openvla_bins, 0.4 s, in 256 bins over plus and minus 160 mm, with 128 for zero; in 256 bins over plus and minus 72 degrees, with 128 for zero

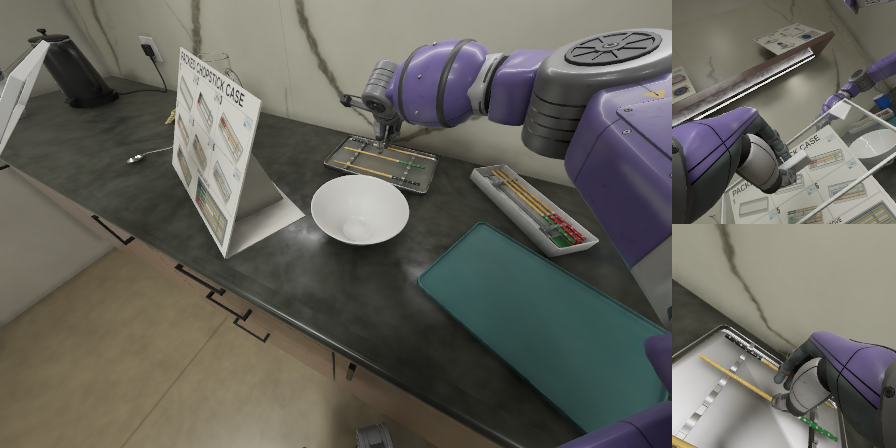R 133 -224 643, 4 59 80, 44 -73 52, 13, tips 15 33 125, 24 61 125, 6 60 125, -10 40 66. L -379 -156 236, 53 22 82, -62 76 20, 7, tips 15 -33 124, 20 -55 125, 4 -55 125, -12 -53 121. Base. Head -14 49. Camera 557, 0 -66 -75

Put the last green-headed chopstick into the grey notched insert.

128 129 129 128 128 128 35 128 128 128 128 128 128 128 128 128 128 128 128 128 128 128 128 128 128 0 128 128 128 128 128 128 128 128 128 128 128 128 128 128 128 128 128
